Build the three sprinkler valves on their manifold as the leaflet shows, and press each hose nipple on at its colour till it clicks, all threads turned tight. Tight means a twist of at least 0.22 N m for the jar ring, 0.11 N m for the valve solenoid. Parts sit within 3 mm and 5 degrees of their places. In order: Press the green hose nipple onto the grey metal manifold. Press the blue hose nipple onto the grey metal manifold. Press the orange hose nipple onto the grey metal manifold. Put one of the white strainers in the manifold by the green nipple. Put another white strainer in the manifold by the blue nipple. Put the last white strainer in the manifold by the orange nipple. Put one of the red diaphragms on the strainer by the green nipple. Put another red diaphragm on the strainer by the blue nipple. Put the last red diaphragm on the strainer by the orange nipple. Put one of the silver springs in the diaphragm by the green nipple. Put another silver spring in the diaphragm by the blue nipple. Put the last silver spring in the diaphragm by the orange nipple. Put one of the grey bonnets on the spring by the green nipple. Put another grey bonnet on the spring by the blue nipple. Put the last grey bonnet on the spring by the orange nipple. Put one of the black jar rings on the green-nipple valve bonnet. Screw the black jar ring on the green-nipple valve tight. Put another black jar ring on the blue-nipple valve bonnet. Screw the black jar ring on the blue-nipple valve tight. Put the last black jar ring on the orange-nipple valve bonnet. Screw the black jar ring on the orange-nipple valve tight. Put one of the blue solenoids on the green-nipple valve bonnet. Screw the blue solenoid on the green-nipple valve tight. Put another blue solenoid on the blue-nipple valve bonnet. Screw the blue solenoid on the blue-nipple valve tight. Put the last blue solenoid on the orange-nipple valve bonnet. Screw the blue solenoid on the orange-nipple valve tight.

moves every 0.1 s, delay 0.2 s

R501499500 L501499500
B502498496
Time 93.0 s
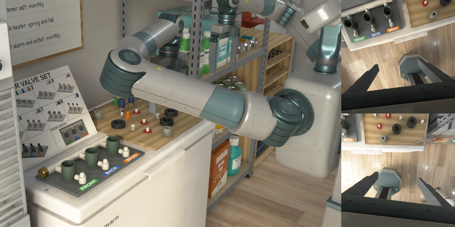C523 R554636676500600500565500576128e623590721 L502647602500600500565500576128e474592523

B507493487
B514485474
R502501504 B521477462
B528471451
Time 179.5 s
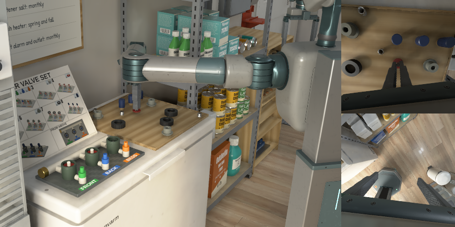C523 R650636767500600500598500522128e732591762 L469700732500600500538500593010e474627646

L496469454
L494483443
L493492439
L493498438
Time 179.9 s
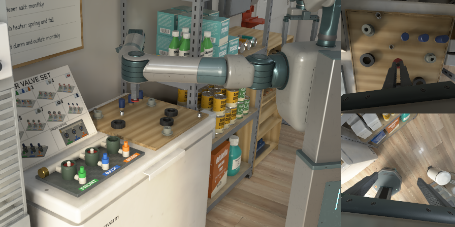C523 R650636767500600500598500522128e732591762 L467687720500600500537500593010e475626632

L493499438
Re499502501 L493499438e515506447
L493499438e517506448
L493499438e520508450
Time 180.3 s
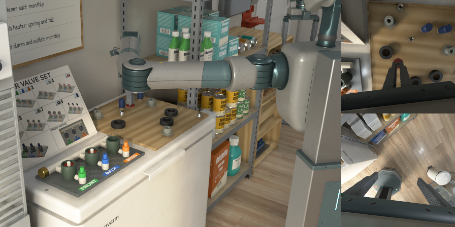C523 R650636767500600500598500522128e732591762 L464686700500600500538500593010e477626616

L493499437e522507452
L493499437
L493499438
L493499438
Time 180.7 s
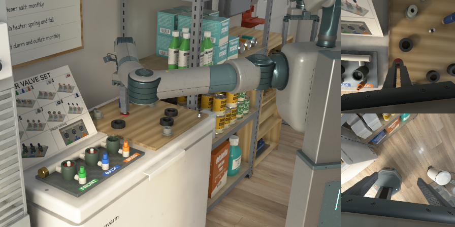C523 R650636767500600500598500522128e732591762 L459686674500600500537500593010e486629591

L493499438e528504460
L493500440e527506465
L494501445e525506470
L495502456
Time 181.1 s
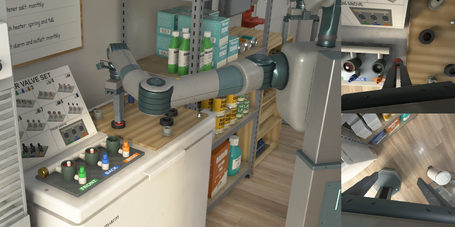C523 R650636767500600500598500522128e732591762 L456686652500600500538500593010e496631575

L497503469
L499502483
hold
L501499498
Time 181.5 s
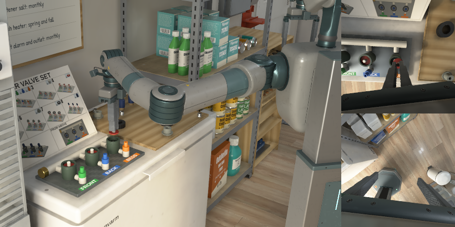C523 R650636767500600500598500522128e732591762 L453687637500600500537500593010e502632568

hold
hold
L501506499
L501513499
L501515499
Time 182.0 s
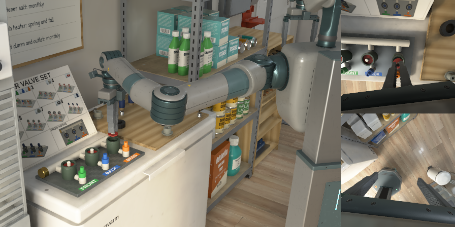C523 R650636767500600500598500522128e732591762 L453688636500600500537500593010e503632568

L501512500
L501510500
L501509500
L501506499
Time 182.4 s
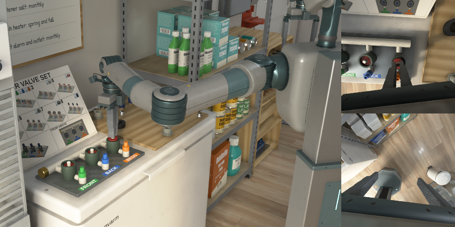C523 R650636767500600500598500522128e732591762 L453693636500600500538500593010e503632568

Le500506501
hold
hold
hold
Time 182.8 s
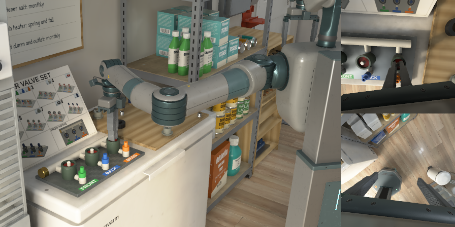C523 R650636767500600500598500522128e732590763 L453695636500600500537500593010e503634568

L501499499500500500511
hold
L501498500
L501488501
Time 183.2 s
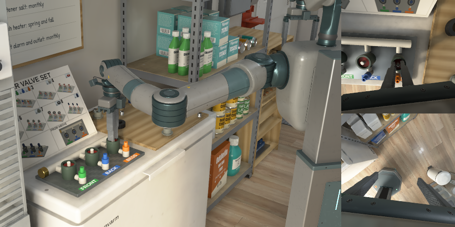C523 R650636767500600500598500522128e732591763 L453695636500600500537500593021e503634568

L501478505500500500519
L501474519
L501478535
L500486550e471494533
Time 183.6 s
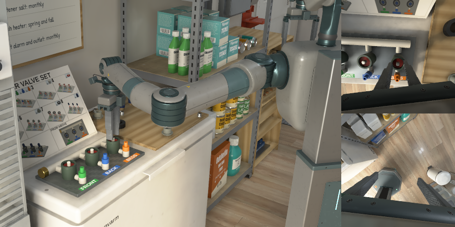C523 R650636767500600500598500522128e732591763 L453692637500600500537500593040e503633568

L499493557e469498539
L499497559e468498544
L499498559e471496544
L500499558e473494545
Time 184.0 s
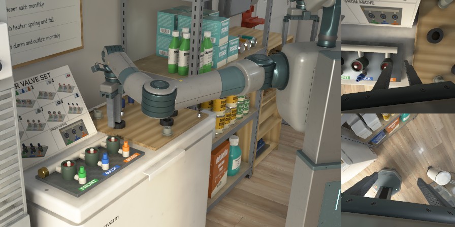C523 R650636767500600500598500522128e732591763 L453686656500600500538500593040e491630583

L500498559e475496548
L500499560
L500499560
L499499559501500501500
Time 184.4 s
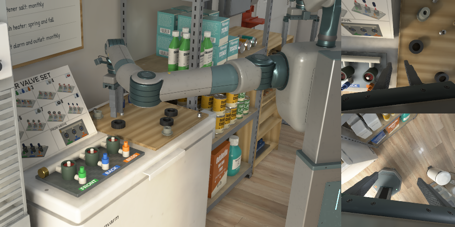C523 R650636767500600500598500522128e732591762 L453686677501600499537500593040e482628601

L499498559
L500499559
L500500559
L500503556
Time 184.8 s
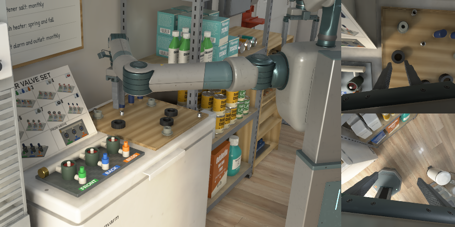C523 R650636767500600500598500522128e732591762 L453686697500600500537500593040e477627616

L500505551
L500508538
L500510524
L500507511
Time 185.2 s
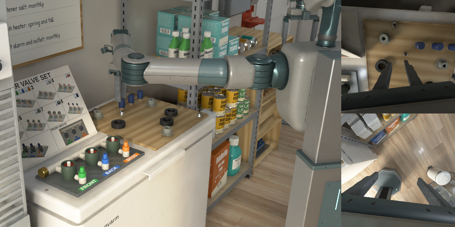C523 R650636767500600500598500522128e732591762 L453687718500600500537500593040e474626635

hold
hold
hold
hold
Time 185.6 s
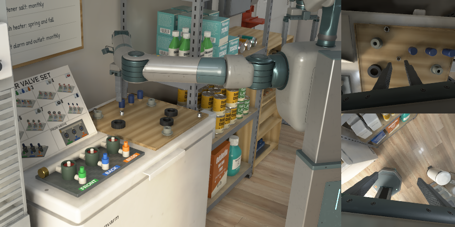C523 R650636767500600500598500522128e732591762 L453691724500600500537500593040e474626642

L501507500
L501516501
L501524501
L501527500
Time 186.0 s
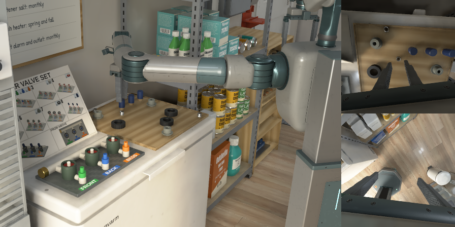C523 R650636767500600500598500522128e732591762 L453693725500600500538500593040e474627642

L501526499
L501522499
L501517500e499501504
L501512500
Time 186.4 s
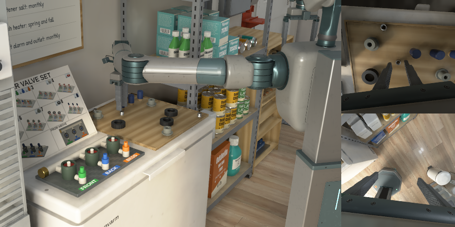C523 R650636767500600500598500522128e732591762 L453702725500600500538500593040e474628642

hold
L502501499
hold
L501499499500500500475
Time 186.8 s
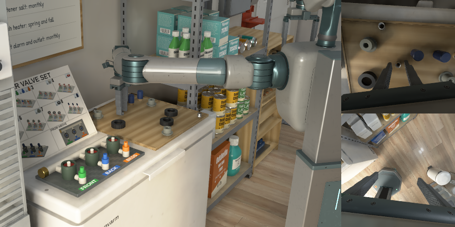C523 R650636767500600500598500522128e732591762 L453707725500600500538500593040e474629643

hold
hold
hold
hold
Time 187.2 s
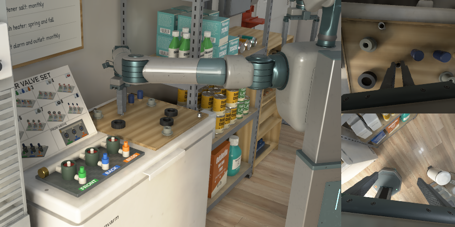C523 R650636767500600500598500522128e732591762 L453707725500600500538500593018e474629643

hold
L501486499
L501472498
L500456491
L498449482
L495457464
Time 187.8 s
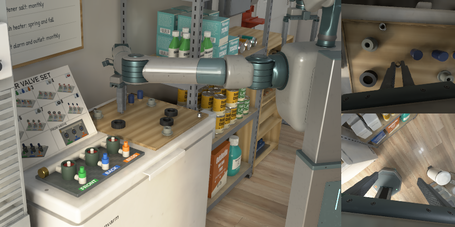C523 R650636767500600500598500522128e732591762 L453701725500600500538500593018e474627641

L491471449
L489486439
L488494436
L489498435
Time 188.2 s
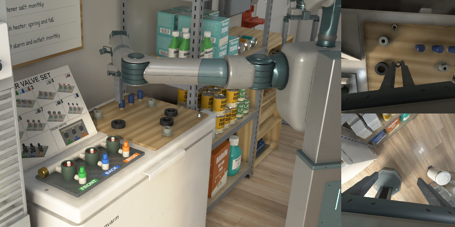C523 R650636767500600500598500522128e732591762 L451688714500600500538500593018e475626632

Re498501501 L489499435e513505452
L489499435
L489499436
L488499435
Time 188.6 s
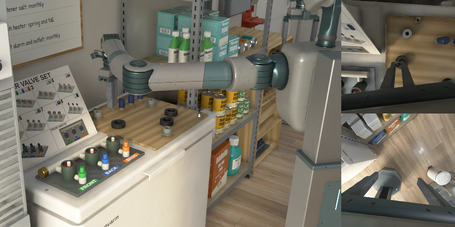C523 R650636767500600500598500522128e732591762 L444687688500600500538500593018e479627607

L488499435e520505459
L488499435e520505462
L489499435e520504465
L489498435e519503469
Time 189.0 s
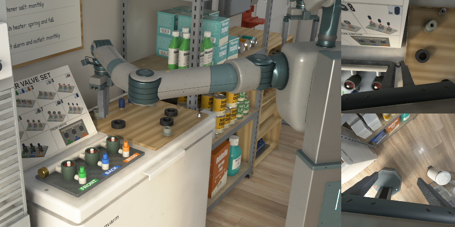C523 R650636767500600500598500522128e732591762 L439687664500600501538499593018e486629591

L489498435e520502470
L488498436e519501473
Re499498500 L488499435e519501475
L488499435e518501478
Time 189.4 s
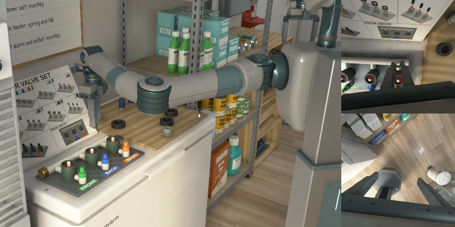C523 R650636767500600500598500522128e732591762 L434687641500600501538499593018e494630579

L489499435e516501481
L489500435
L489498436
L489498437
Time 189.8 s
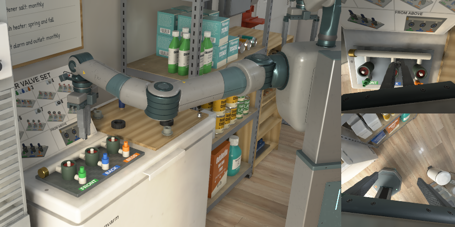C523 R650636767500600500598500522128e732590762 L429687620500600501538499593018e499630572

L489498441
L492499451
L494499465
L497499481
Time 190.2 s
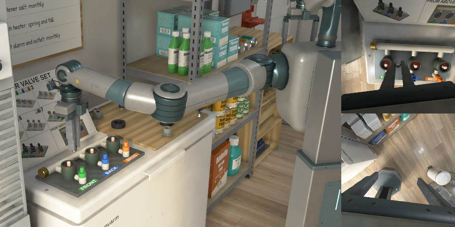C523 R650636767500600500598500522128e732591762 L423687595501600501538499593018e503629567

hold
hold
L501499499
hold
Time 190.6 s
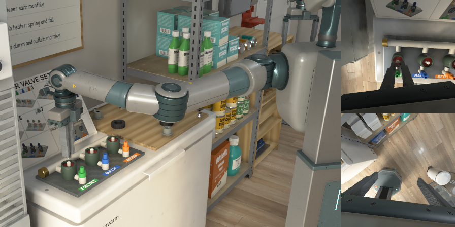C523 R650636767500600500598500522128e732591762 L421687588500600500538500593018e503628567

L501500499
L501506499
L501513499
L501515499
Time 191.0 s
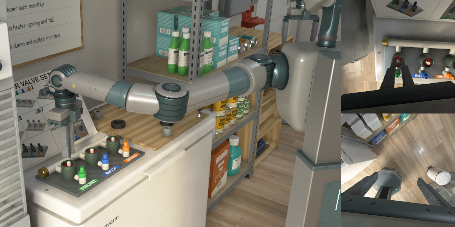C523 R650636767500600500598500522128e732591762 L421688588500600500538500593018e503629567

L501513499
L501511499
L501510499
L501506500
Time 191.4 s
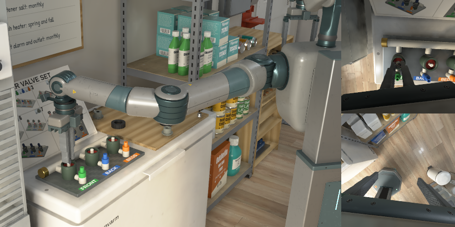C523 R650636767500600500598500522128e732591762 L421693588500600500538500593018e504631567

hold
hold
L501500500500500500510
hold
